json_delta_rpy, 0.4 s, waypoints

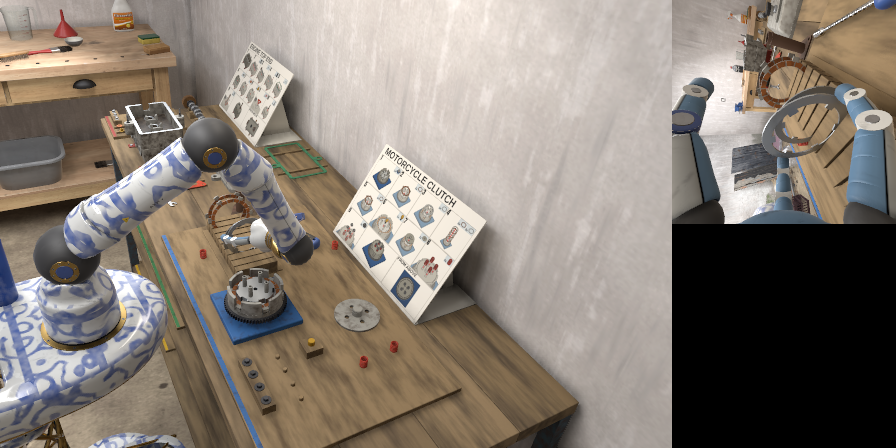R 497 126 123, 3 95 -32, -27 -30 -91, 137, tips 0 -88 143, 62 35 149, -62 34 149. Base. Camera -36 -923 919, 51 66 -56, 82 -57 7

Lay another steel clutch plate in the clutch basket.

{"arm": {"position": {"x": -10.1, "y": -16.5, "z": 72.4}, "rotation": {"roll": -23.8, "pitch": -4.8, "yaw": 10.9}, "grip": 0.86, "thumb": {"thumb_x": 0.0, "thumb_y": -0.1, "thumb_z": -0.1}, "index": {"index_x": -4.9, "index_y": -1.5, "index_z": 0.8}, "middle": {"middle_x": 4.9, "middle_y": -0.9, "middle_z": 0.7}}, "base": {"forward": -0.1, "left": 0.0, "turn_left": 0.0}}
